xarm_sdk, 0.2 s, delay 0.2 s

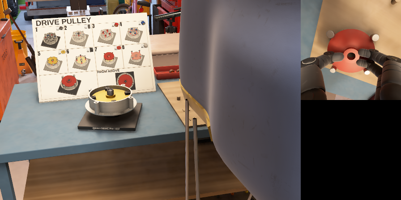R 685 -329 30, -1 -1 -100, -30 95 0, 34, tips 0 -30 158, 15 28 160, -15 26 160. Camera -428 410 534, 87 -26 -42, -30 -95 -2
arm.set_servo_cartesian([684.6, -329.2, 29.6, -179.8, -0.5, -162.5])
arm.set_gripper_position(190)
arm.move_thumb(0.0, -29.6, 157.8)
arm.move_index(15.2, 27.9, 159.9)
arm.move_middle(-15.2, 26.0, 159.6)

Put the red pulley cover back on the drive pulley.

arm.set_servo_cartesian([684.8, -329.1, 32.9, -179.9, -0.5, -162.5])
arm.set_gripper_position(106)
arm.move_thumb(0.0, -19.6, 155.0)
arm.move_index(15.2, 17.8, 156.9)
arm.move_middle(-15.2, 17.8, 156.6)
